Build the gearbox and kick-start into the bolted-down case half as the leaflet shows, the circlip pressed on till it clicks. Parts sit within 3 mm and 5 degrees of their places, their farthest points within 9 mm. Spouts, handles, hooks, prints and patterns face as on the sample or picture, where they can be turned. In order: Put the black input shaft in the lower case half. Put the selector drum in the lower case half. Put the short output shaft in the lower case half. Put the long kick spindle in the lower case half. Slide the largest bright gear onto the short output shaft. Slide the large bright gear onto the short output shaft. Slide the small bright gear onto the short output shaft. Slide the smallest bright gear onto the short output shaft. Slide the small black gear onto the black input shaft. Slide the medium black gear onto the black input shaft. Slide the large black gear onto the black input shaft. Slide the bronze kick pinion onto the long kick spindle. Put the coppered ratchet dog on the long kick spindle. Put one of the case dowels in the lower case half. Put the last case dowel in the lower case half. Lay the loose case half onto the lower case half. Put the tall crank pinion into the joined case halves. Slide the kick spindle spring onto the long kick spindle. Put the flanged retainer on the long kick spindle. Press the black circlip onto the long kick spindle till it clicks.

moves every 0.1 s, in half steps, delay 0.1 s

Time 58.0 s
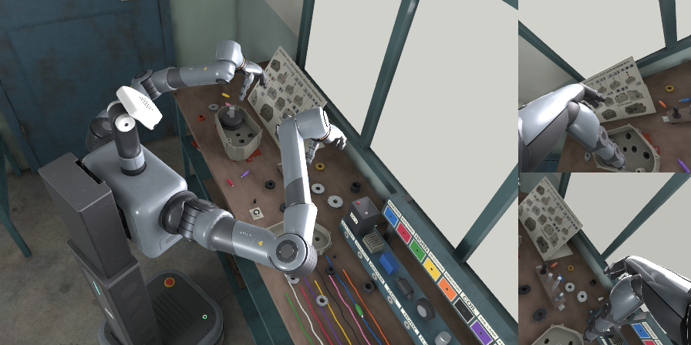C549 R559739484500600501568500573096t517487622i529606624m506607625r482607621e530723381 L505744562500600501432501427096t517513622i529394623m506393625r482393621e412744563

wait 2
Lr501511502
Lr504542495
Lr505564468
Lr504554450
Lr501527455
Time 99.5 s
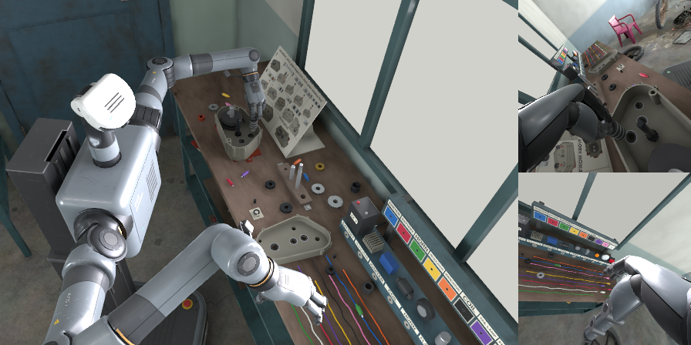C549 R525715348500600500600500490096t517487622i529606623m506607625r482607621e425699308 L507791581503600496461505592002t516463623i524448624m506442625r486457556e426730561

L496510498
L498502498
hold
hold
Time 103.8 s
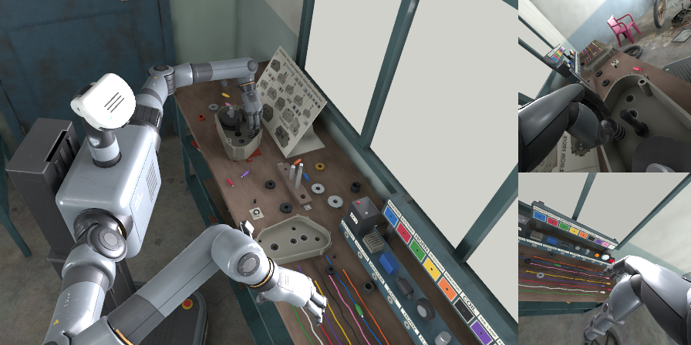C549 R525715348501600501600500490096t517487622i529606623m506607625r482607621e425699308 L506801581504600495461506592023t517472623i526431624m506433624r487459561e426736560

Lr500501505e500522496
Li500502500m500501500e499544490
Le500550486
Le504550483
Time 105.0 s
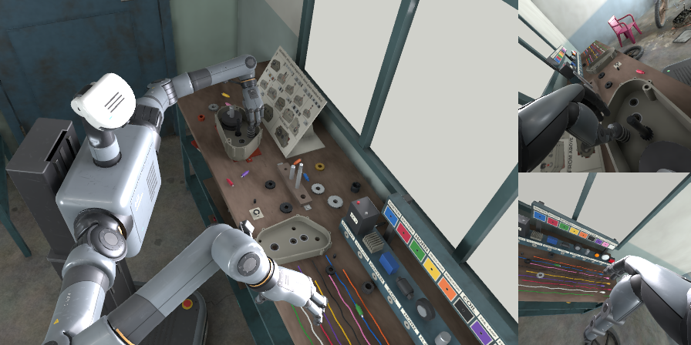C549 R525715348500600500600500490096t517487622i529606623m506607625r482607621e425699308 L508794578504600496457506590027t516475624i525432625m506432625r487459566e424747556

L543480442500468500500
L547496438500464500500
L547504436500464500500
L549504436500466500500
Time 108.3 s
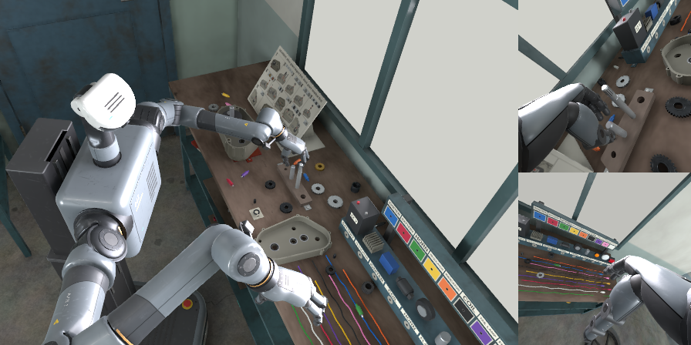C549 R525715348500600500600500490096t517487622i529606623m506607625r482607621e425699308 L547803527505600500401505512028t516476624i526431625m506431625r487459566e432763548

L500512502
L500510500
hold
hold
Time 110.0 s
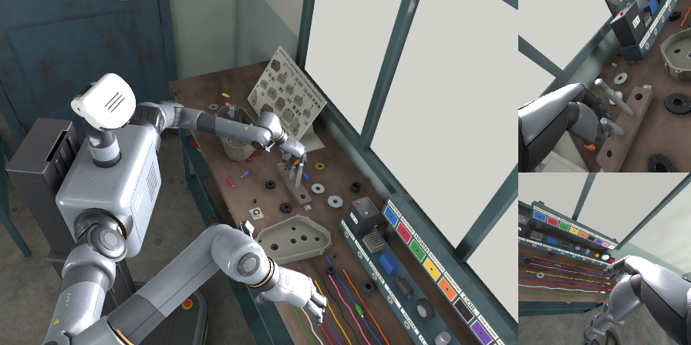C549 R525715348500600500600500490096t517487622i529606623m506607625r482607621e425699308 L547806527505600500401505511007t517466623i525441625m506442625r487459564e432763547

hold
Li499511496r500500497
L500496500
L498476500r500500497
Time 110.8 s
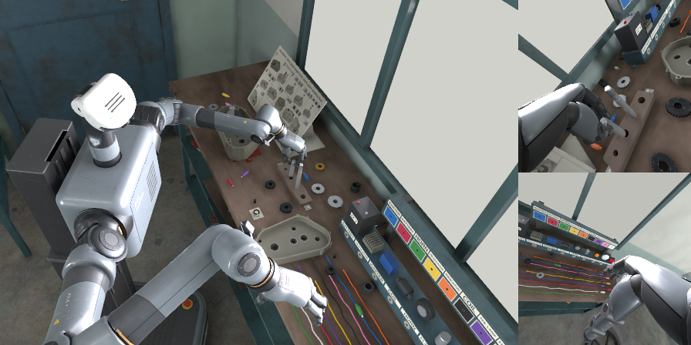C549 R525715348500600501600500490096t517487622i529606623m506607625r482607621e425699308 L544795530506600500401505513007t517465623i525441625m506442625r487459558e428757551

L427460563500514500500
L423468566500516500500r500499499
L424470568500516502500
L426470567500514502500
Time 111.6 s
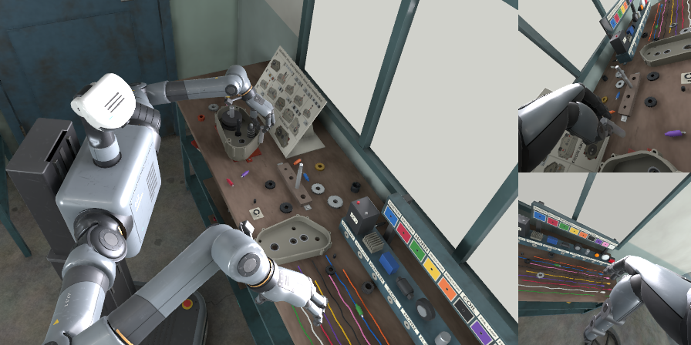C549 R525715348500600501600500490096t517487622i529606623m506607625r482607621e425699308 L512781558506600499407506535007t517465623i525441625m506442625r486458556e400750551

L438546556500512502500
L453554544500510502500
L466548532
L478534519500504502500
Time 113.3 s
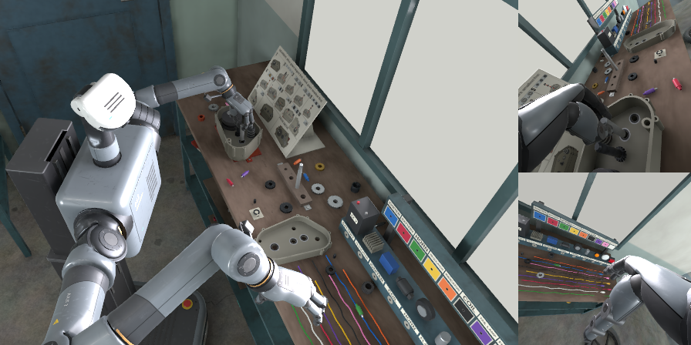C549 R525715348500600500600500490096t517487622i529606623m506607625r482607621e425699308 L497796572507600497411508544007t517465623i525441625m506442625r486458556e394755546

L500508500
L500508500
L500510500
L500510500
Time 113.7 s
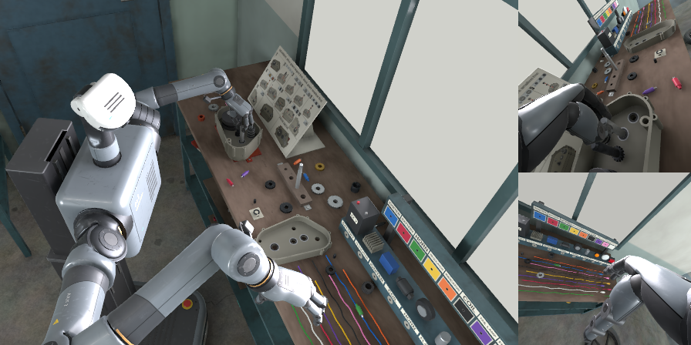C549 R525715348500600501600500490096t517487622i529606623m506607625r482607621e425699308 L497799572508600496411508544007t517465623i525441625m506442625r486458556e395756546

L500508500
L500508500t501483494m500509496r500499500
L500510500
L500510500
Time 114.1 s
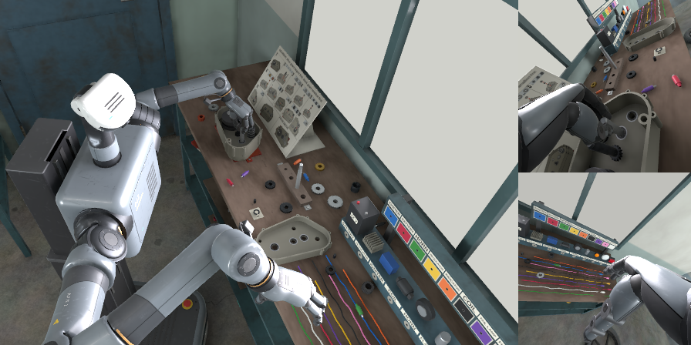C549 R525715348500600501600500490096t517487622i529606623m506607625r482607621e425699308 L497801572508600496411509544007t516466623i525441625m506442625r486457556e395756545

L500510500
L498508500
L498498500
hold
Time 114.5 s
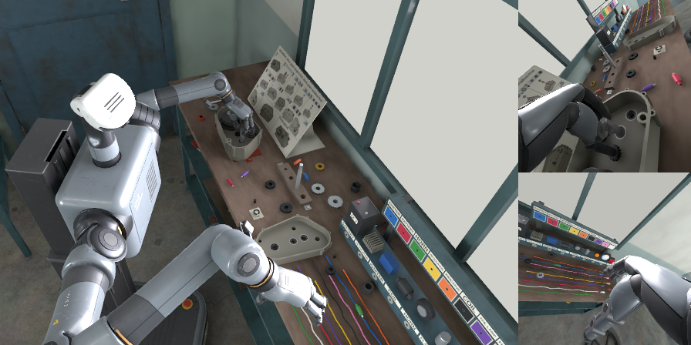C549 R524715348501600501600499490096t517487622i529606623m506607625r482607621e425699308 L497802572508600496411509544007t516466623i525442625m506442625r486457556e395757545

hold
hold
hold
hold
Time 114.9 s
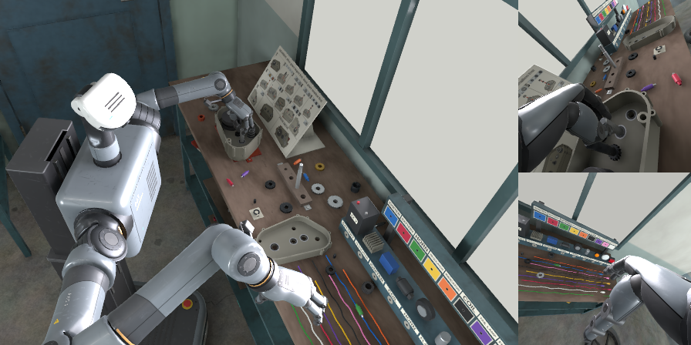C549 R525715348500600500600500490096t517487622i529606623m506607625r482607621e425699308 L497802572508600496411509544007t516466623i525442625m506442625r486457556e395757545

L500500498t501489497i500506498m500506497
Lt500497499i500502499m500501499
Lt500501500i500499500m500499500
Lt500501500i500499500m500499500
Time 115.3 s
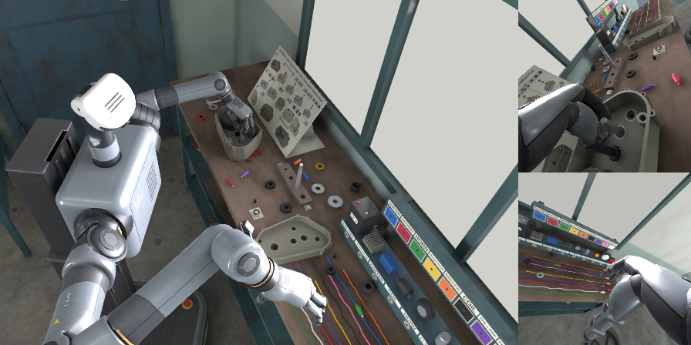C549 R525715348501600501600500490096t517487622i529606623m506607625r482607621e425699308 L497802572508600496411509544009t516466624i525441625m506441625r486457556e395757545

Lt500502500i500498500m500498500
Lt500502500i500498500m500498500
Lt500507500i501493500m500492500r500501502
Lt501506500r500501505
Lt501504500m500495500r500501505
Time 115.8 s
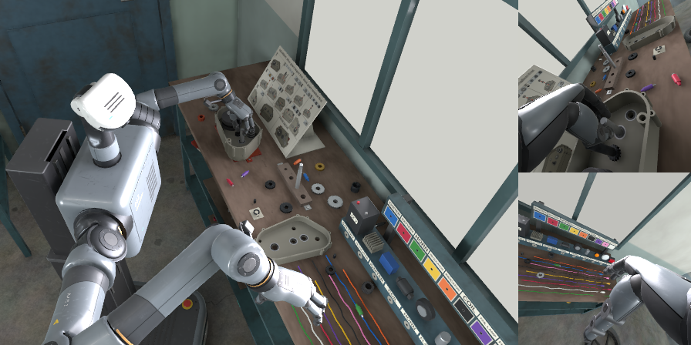C549 R525715348501600501600500490096t517487622i529606623m506607625r482607621e425699308 L497802572508600496411509544022t516473624i525434625m506434625r487458558e395757545

Lr500501505
L500496500t500501500i500499500m500499500r500501505
L500478500t500502500i500498500m500498500r500501504
L503458496r500501504
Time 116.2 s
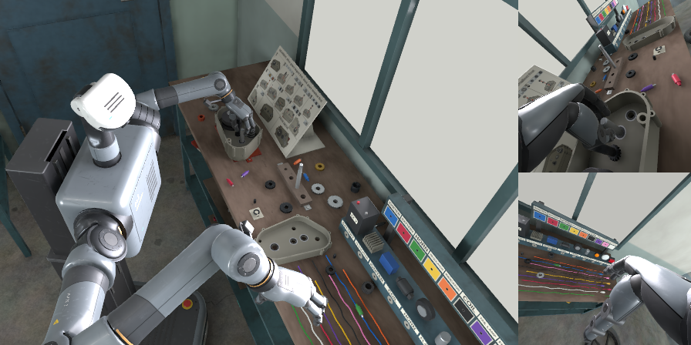C549 R525715348500600500600500490096t517487622i529606623m506607625r482607621e425699308 L497800572508600496411508544026t517474624i525432625m506432625r487459565e395756545

L518444482502502500500r500501502
L536442461502504500500
L554458445500506502500
L567478434500506502500
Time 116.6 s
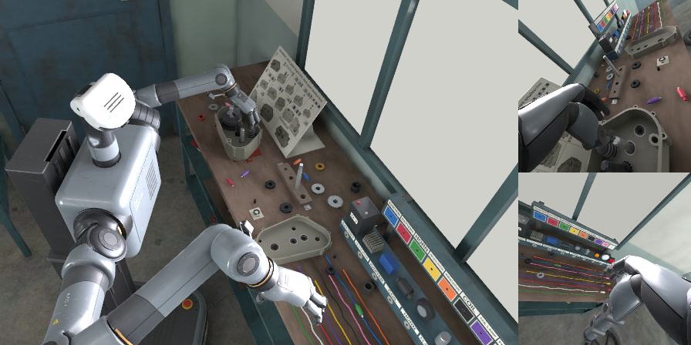C549 R524715348501600501600499490096t517487622i529606623m506607625r482607621e425699308 L504789564507600497412508547028t517476624i526431625m506431625r487460567e398753549

L570486429500506500500
L570488429500506500500
L568486429500506500500
L568486429500506500500e561484519
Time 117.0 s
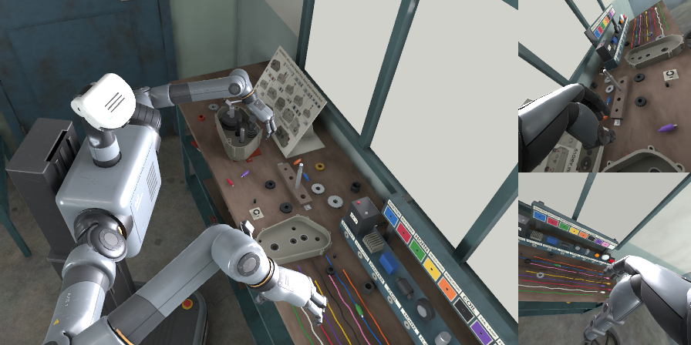C549 R525715348501600500600500490096t517487622i529606623m506607625r482607621e425699308 L520786548506600497414506551028t517476624i526431625m506431625r487460567e410752553

L568486429500506500500
L568486429502506500500
L570486429502506500500
L568486429500508500500
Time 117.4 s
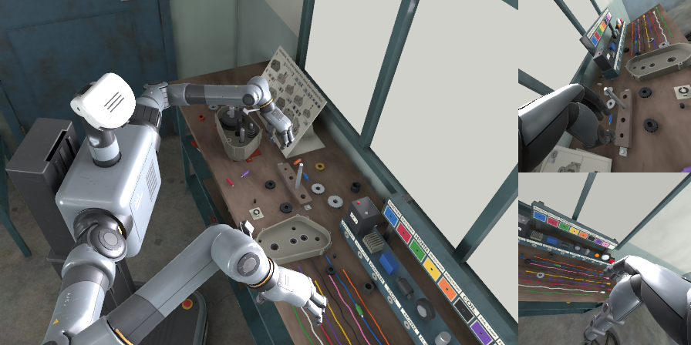C549 R525715348501600500600499490096t517487622i529606623m506607625r482607621e425698308 L535783533505600498417505555028t517476624i526431625m506431625r487460567e426748556

L565486434500506500500
L559488440500506500500
L548490450
L536492461500504498500
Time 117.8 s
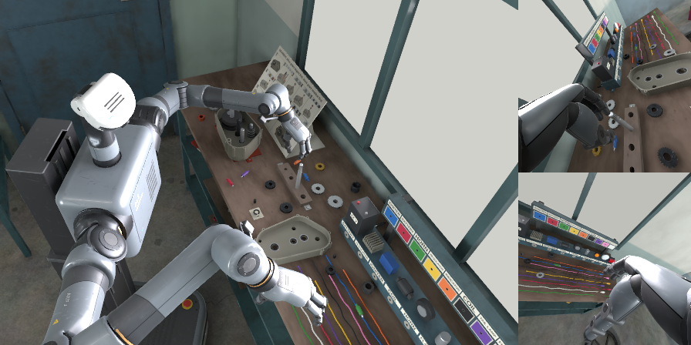C549 R525715348501600500600500490096t517487622i529606623m506607625r482607621e425698308 L548780519504600498419504559028t517476624i526431625m506431625r487460567e441747554

L523496475
L514496484
hold
hold
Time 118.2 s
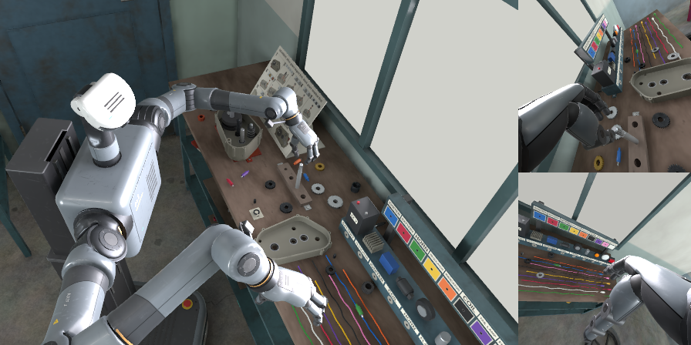C549 R525715348501600500600500490096t517487622i529606623m506607625r482607621e425698308 L552779515504600498420505560028t517476624i526431625m506431625r487460567e446748553

L500502500
hold
hold
hold
L500518502
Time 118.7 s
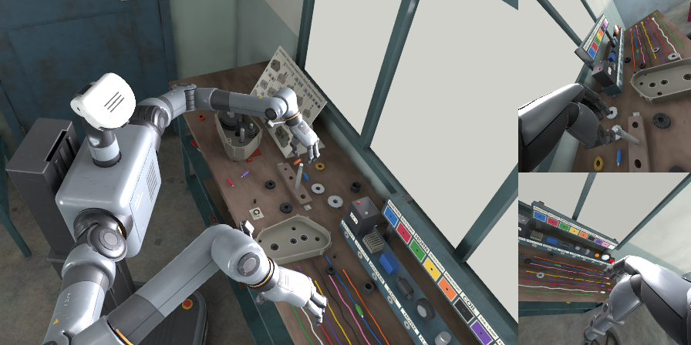C549 R525715348500600501600500490096t517487622i529606623m506607625r482607621e425698308 L552779515505600498420505560028t517476624i526431625m506431625r487460567e446748553

L500536502
L500538502
L500532502
L498526500
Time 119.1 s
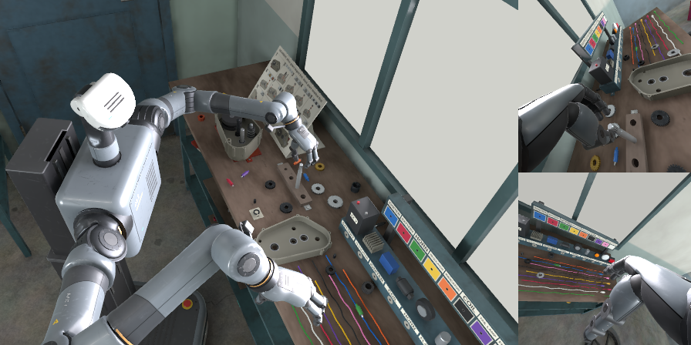C549 R525715348500600501600500490096t517487622i529606623m506607625r482607621e425698308 L552786516505600498420505560028t517476624i526431625m506431625r487460567e445751552

L500520500
L500514500
L500510500
hold
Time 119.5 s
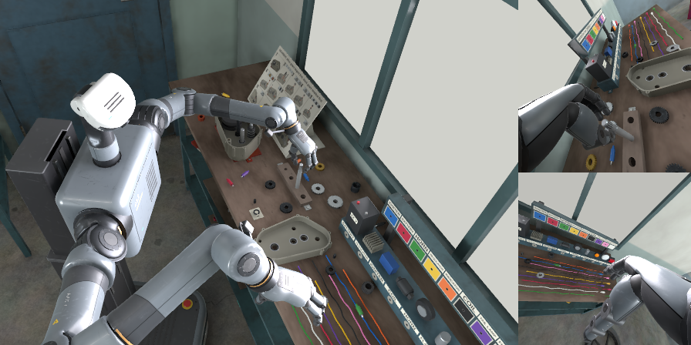C549 R525715348501600501600500490096t517487622i529606623m506607625r482607621e425698308 L552790516505600498420505560028t517476624i526431625m506431625r487460567e445752551

hold
hold
Lt500494500i499506500m500506500
hold
Li499506500m500506500
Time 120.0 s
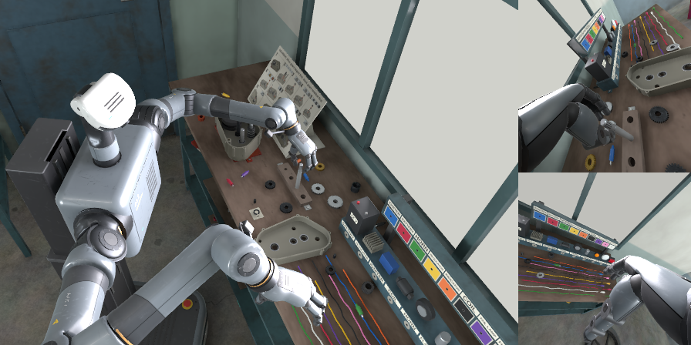C549 R525715348501600501600500490096t517487622i529606623m506607625r482607621e425698308 L552791516505600498420505560024t517473624i525433625m506433625r487460567e445752551

Lt500496500i499507499m500506499
Lt500496500i499506500m500506500
Lt500496500i499506500m500506500
Lt500496500i500505500m500505500
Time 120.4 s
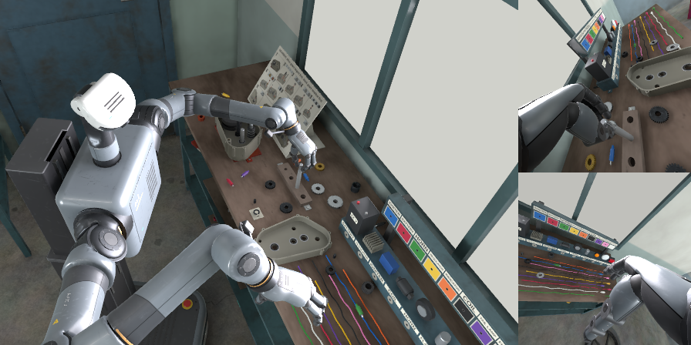C549 R525715348501600501600500490096t517487622i529606623m506607625r482607621e425698308 L552791516505600498420505560010t517468624i525441625m506441625r487460567e445752551

Lt500495500i499506500m500506500
Lt501500500i500501500m500506500
Lt501493498i500504498m500503498r500500499
Lt502485495i499507497m500505496r500500497
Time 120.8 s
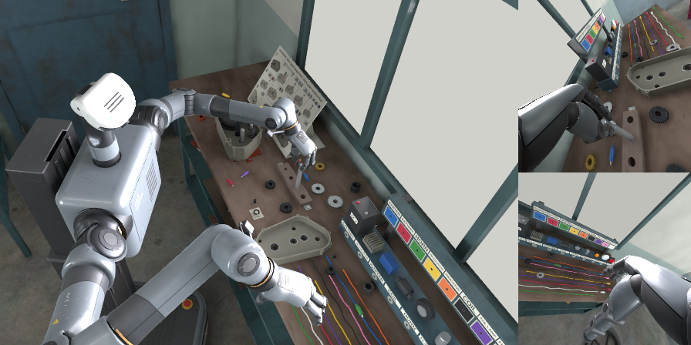C549 R524715348501600501600500490096t517487622i529606623m506607625r482607621e425698308 L552790516505600498420505560006t517468624i524444626m506446626r487460567e445752551

hold
Lr500500497
Li499508497m500505498r500500497
L500496500t501487496r500500497
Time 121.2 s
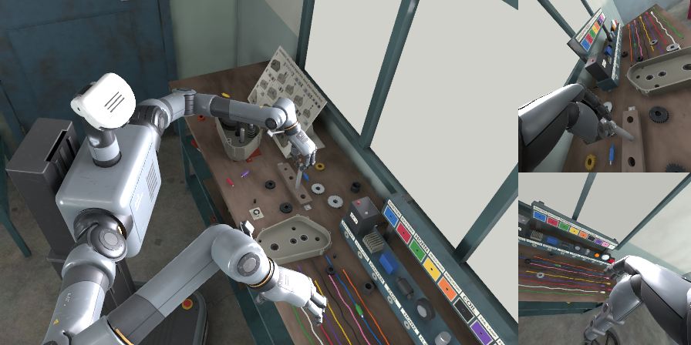C549 R525715348500600501600500490096t517487622i529606623m506607625r482607621e425698308 L552791516505600498420505560004t517465623i524444625m506445624r487460563e445752551

L500478500r500500497
L496456502
L480438515t502485495i499509497m500506497r500500497
L459432531t502483494m500507496
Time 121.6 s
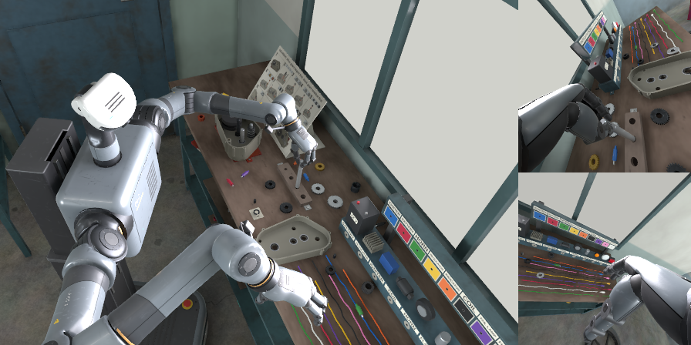C549 R525715348500600501600500490096t517487622i529606623m506607625r482607621e425698308 L550783517505600498420505560004t516465624i524444625m506445625r487460560e443749553

L439446548t502481493i499511496m500508496r500499498
L426464557
L423476562r500499499
L423476564r500499499
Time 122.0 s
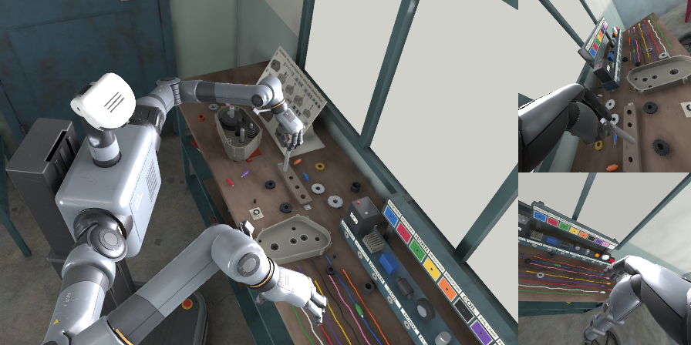C549 R525715348500600501600500490096t517487622i529606623m506607625r482607621e425698308 L535774529505600498420505560003t516465623i524444625m506445624r487459558e428745557

L425476561
L423476562
L421476564
L423478564
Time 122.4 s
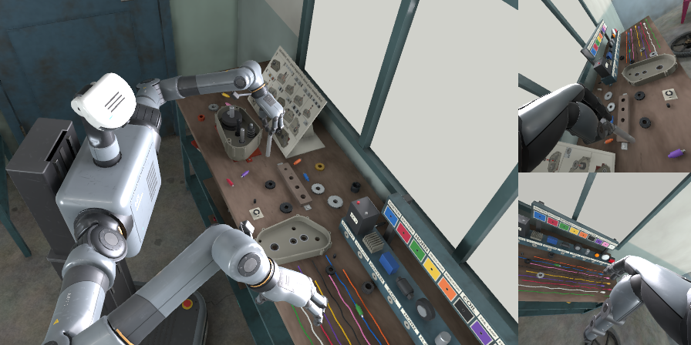C549 R525715348500600501600500490096t517487622i529606623m506607625r482607621e425698308 L518769543505600498420505560003t516465623i524444625m506445624r487458557e413748555

L421484564
L423492564
L430514557
L443536545
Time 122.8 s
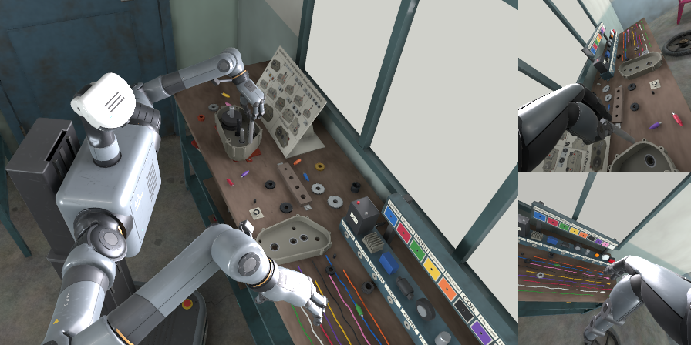C549 R525715348500600501600500490096t517487622i529606623m506607625r482607621e425698308 L502768556505600498420505560003t516465623i524444625m506445624r487458557e402751551

L463548531
L482548516
L495534505
L498520500
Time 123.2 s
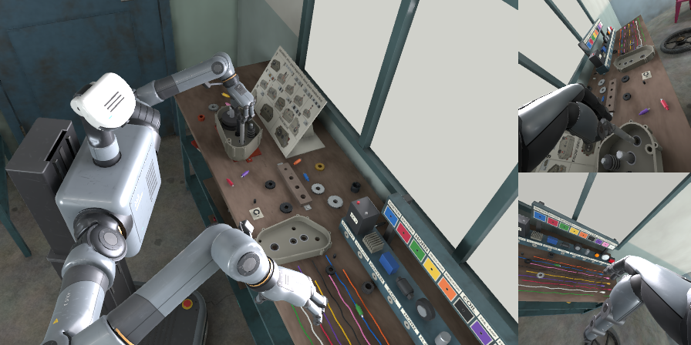C549 R525715348500600500600500490096t517487622i529606623m506607625r482607621e425698308 L497778560505600498420505560003t516465623i524444625m506445625r487458557e397754548

L500508500
hold
hold
hold
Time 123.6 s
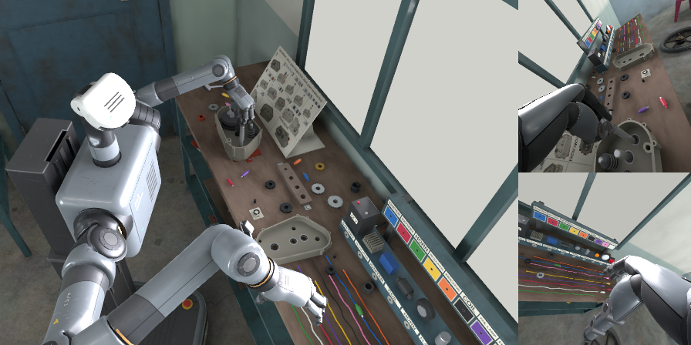C549 R525715348501600500600500490096t517487622i529606623m506607625r482607621e425698308 L497779560505600498420505560003t516465623i524444625m506445625r487458557e397755547

L500498498
hold
hold
hold
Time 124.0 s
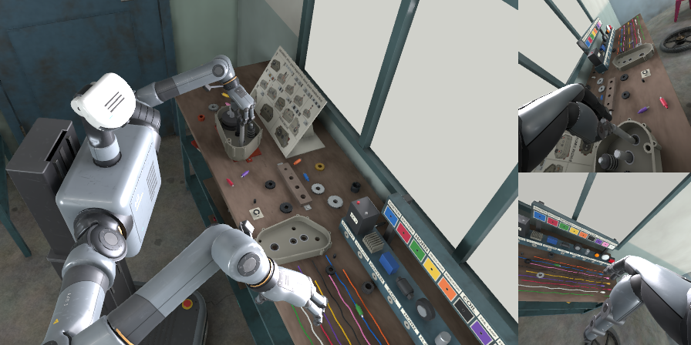C549 R525715348500600500600500490096t517487622i529606623m506607625r482607621e425698308 L497779560505600498420505560003t516465623i524444625m506445625r487458557e397755547

L498500500
L498504500498500498500
L498506498
L498506498498500498500
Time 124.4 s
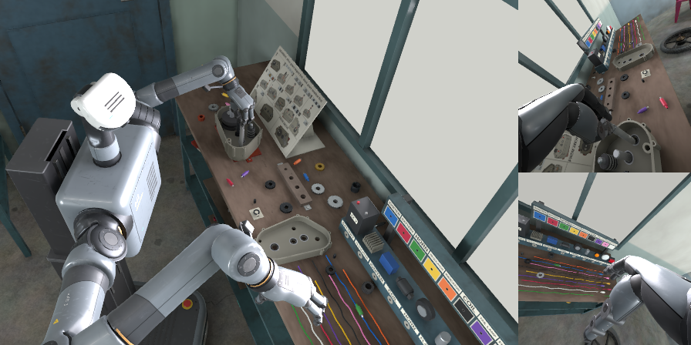C549 R525715348500600500600500490096t517487622i529606623m506607625r482607621e425698308 L497780560505600497420506560003t516465623i524444625m506445625r487458557e397755547

L498506498498500498500
L500506498498500496500
L500506498
L498508498
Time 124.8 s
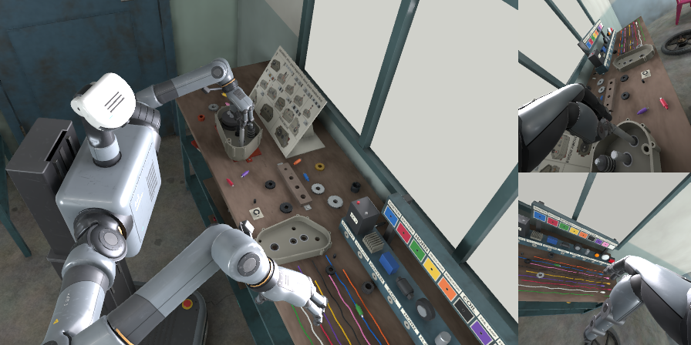C549 R525715348500600500600500490096t517487622i529606623m506607625r482607621e425698308 L497782560507600495420508559003t516465623i524444625m506445625r487458557e396757546

L498508500
L500508500
L500508500
L500508500
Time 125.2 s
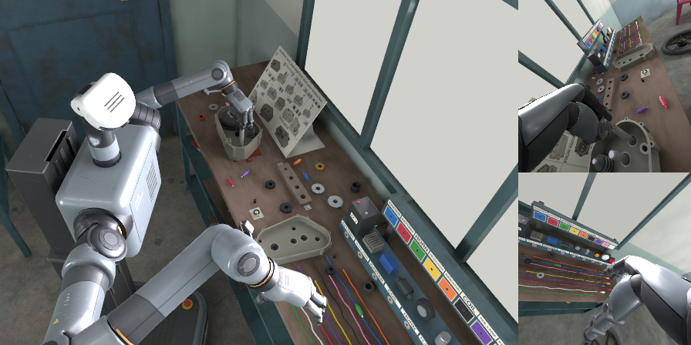C549 R525715348500600500600500490096t517487622i529606623m506607625r482607621e425698308 L497784560507600495420509559003t516465623i524444625m506445625r487458557e396757545

L500510500
L500510498
L500508498
L500508500
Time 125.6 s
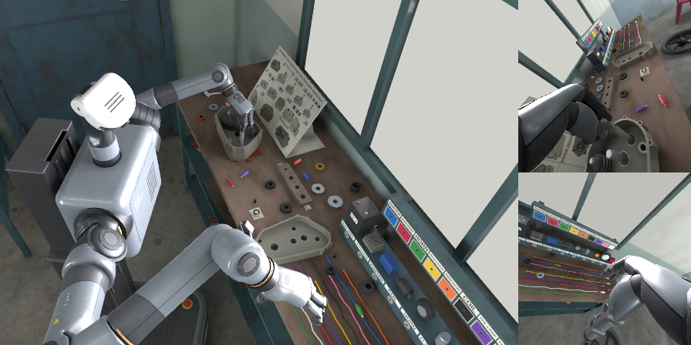C549 R525715348500600500600500490096t517487622i529606623m506607625r482607621e425698308 L497787560507600495420508559003t516465623i524444625m506445625r487458557e396758545

L498506500t503482494r500499499
L498498500
hold
hold
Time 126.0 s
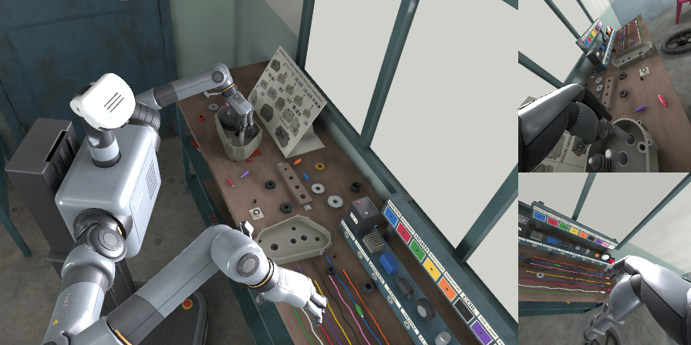C549 R525715348501600501600500490096t517487622i529606623m506607625r482607621e425698308 L497787560507600496420508559003t516465623i524444625m506445624r486457556e396758544

hold
L500498498
hold
L500500500t502490497i499507498m500504498
Lt500499500i500501500m500501500
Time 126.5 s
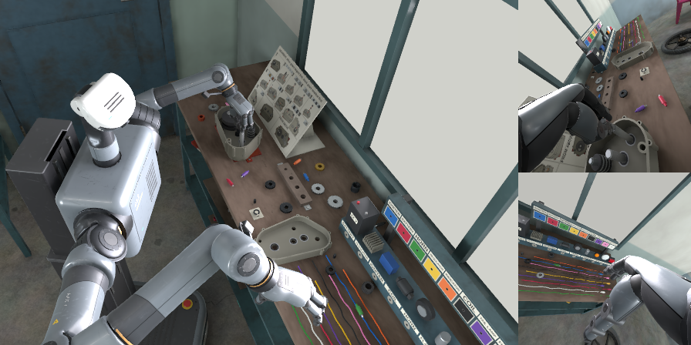C549 R525715348501600501600500490096t517487622i529606623m506607625r482607621e425698308 L497787560507600496420508559004t517465623i524444625m506445625r486457556e396758545

Lt500501500i500499500m500499500
Lt500501500i500498500m500498500
Lt500502500i500498500m500498500
Lt500502500i500497500m500497500
Lt500508500i501491499m500491500r500501503
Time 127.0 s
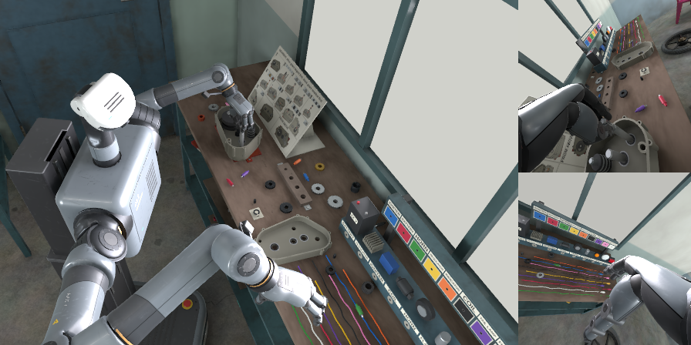C549 R525715348501600501600500490096t517487622i529606623m506607625r482607621e425698308 L497787560507600495420508559009t516468624i525441626m506442625r486457556e396758545

Lt500506499i501492499r500501505
Lt500503500r500500506
Li500499500m500498500r500501505
Lr500501505
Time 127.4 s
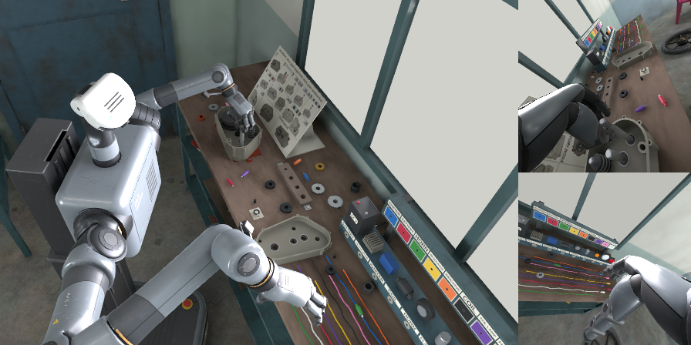C549 R525715348501600501600500490096t517487622i529606623m506607625r482607621e425698308 L497787560507600495420508559022t516473624i525434625m506434625r487458562e396758544

Lr500501504
Lr500501503
hold
L500490500t500504500i500495500m500496500
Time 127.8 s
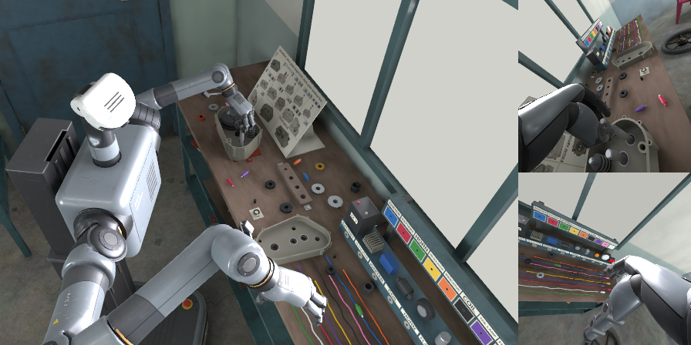C549 R525715348501600501600500490096t517487622i529606623m506607625r482607621e425698308 L497787560507600495420508559021t516472624i525435625m506434625r487460566e396758544

L500468500t500510500i501490500m500490500r500500501
L513450492t500515500i501485500m500485500
L537446475500496502500t500517500i502483500m500483500
L561460458500492502500
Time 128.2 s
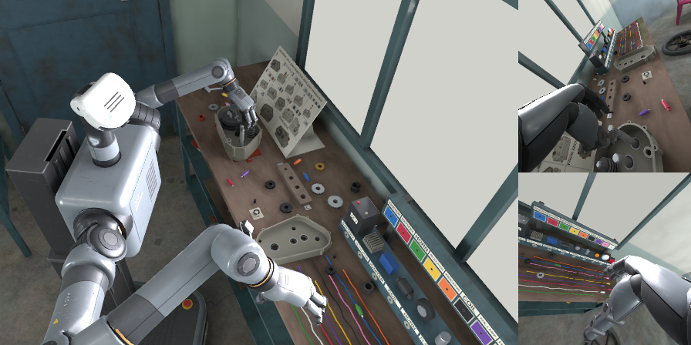C549 R524715348501600500600499490096t517487622i529606623m506607625r482607621e425698308 L500778557507600496419508558049t516486624i527420625m506420625r487460567e399756547

L580490448500492502500
L588516443500492502500
L588530443502490500500
L584534446502490500500
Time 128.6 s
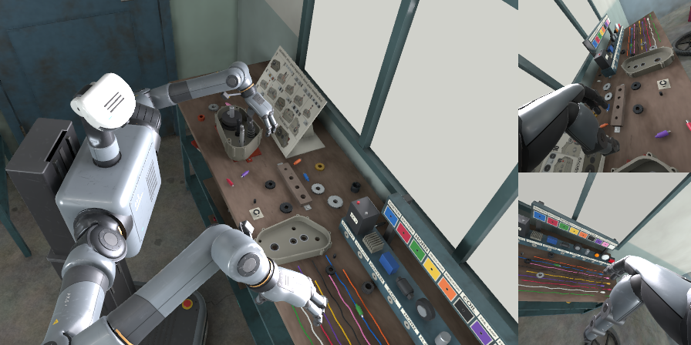C549 R525715348501600500600500490096t517487622i529606623m506607625r482607621e425698308 L519779545505600497415506553062t516493624i527414625m506414625r487460567e411754552

L584536446500490500500
L584538444500490500500
L586538443502490500500
L586538443502490500500
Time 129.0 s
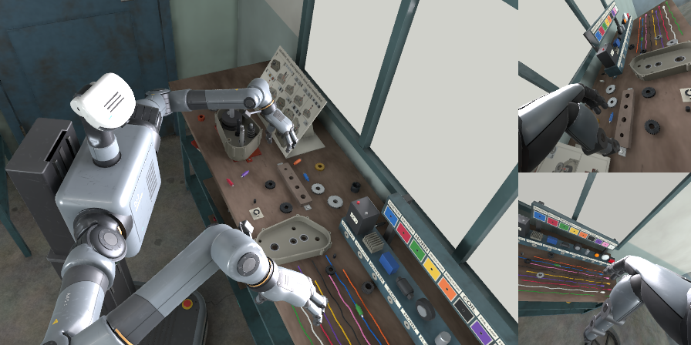C549 R524715348501600500600499490096t517487622i529606623m506607625r482607621e425698308 L537787533504600498412504546062t516493624i527414625m506414625r487460567e427755553

L586538445502490500500
L586538443500492500500
L586536443500492500500
L584538444502490500500
